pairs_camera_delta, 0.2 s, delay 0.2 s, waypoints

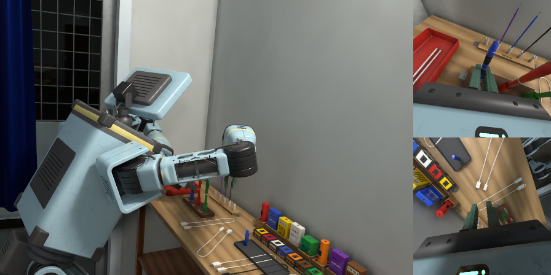R 93 193 1447, -8 97 21, -99 -6 -11, 20. L -67 243 1737, 60 50 63, 61 22 -76, 9. Base. Camera 678, 9 -97 -21

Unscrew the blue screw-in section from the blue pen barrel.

R: position x=-47 y=-25 z=+81 rotation rx=-3.0 ry=+36.5 rz=+8.0 | L: position x=+0 y=+0 z=+1 rotation rx=+0.0 ry=-0.2 rz=+0.4 grip=-9 | base forward=+0 left=+0 turn_left=+0.0
